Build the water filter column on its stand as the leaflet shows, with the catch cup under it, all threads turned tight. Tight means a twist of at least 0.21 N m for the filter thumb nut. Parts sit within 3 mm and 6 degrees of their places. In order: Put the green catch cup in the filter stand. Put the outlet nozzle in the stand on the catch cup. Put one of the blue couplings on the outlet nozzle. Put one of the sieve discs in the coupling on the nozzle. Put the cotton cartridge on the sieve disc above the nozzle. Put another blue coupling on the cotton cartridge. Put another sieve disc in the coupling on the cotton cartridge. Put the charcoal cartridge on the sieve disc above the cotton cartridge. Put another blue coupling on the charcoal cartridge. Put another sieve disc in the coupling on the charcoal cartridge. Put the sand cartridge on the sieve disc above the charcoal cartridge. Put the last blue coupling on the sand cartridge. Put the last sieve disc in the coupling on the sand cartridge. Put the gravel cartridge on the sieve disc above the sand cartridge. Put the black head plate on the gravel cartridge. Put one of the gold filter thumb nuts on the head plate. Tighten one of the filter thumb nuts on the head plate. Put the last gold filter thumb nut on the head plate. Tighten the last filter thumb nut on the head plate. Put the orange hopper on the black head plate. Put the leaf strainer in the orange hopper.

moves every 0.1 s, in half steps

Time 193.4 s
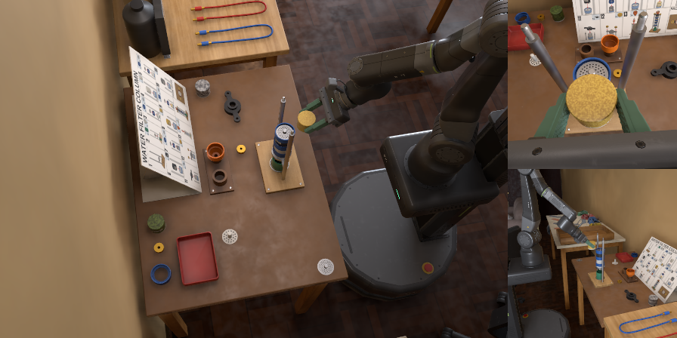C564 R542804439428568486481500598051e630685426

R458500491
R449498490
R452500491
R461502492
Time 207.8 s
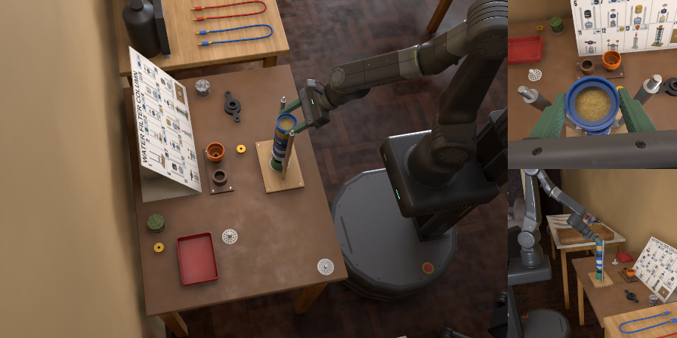C564 R528802436428568486481500598059e623686426

R500512500
R500508500
hold
hold
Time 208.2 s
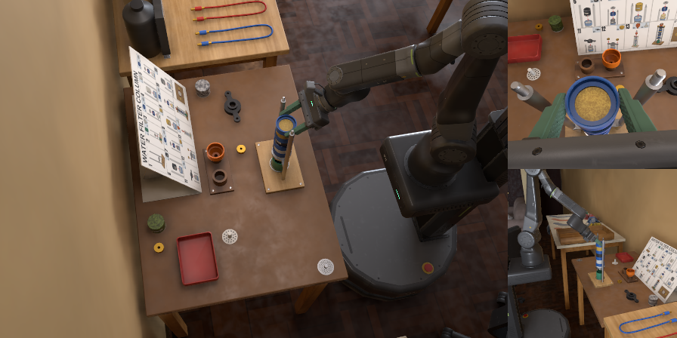C564 R528804436428568486481500598059e621686426

hold
R502502499500500500510
R502502499500500500507
hold
hold
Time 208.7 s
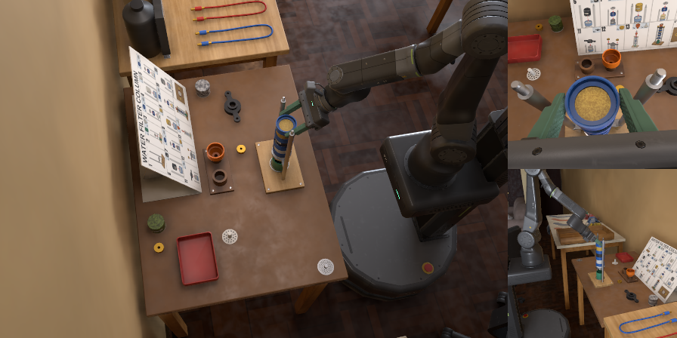C564 R528804436428568486481500598069e621686426

hold
hold
R506492499
R516484501
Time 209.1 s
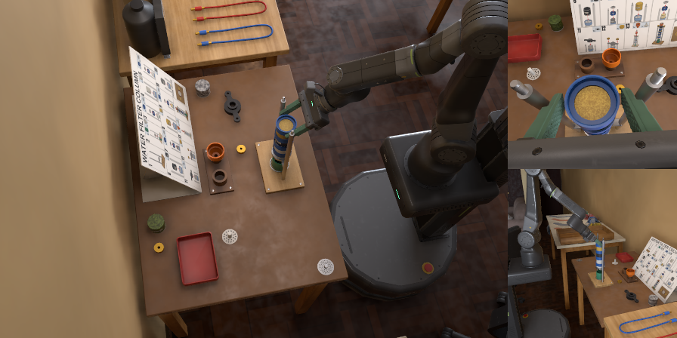C564 R528804436428568486481500598066e622686426

R528476503500498500500
R538470502500494500500
R552474494500488500496
R563486480499482503500
